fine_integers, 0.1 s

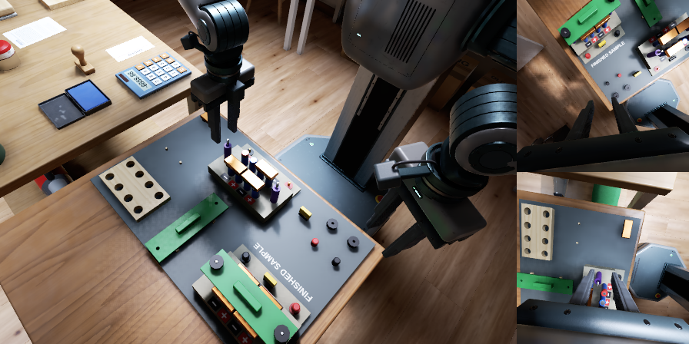R 516 -121 116, 0 0 -100, -100 -4 0, 40. L 505 281 198, 0 0 -100, -42 -91 0, 42. Camera 825 264 662, -44 -37 -82, -73 68 8
51624,-12090,11556,-22644,21769,-39,3976,50498,28112,19779,30640,-6830,-3,4184

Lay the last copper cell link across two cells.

48886,-18839,9381,-22678,21790,-19,3976,50497,28109,19772,30646,-6834,-8,4184
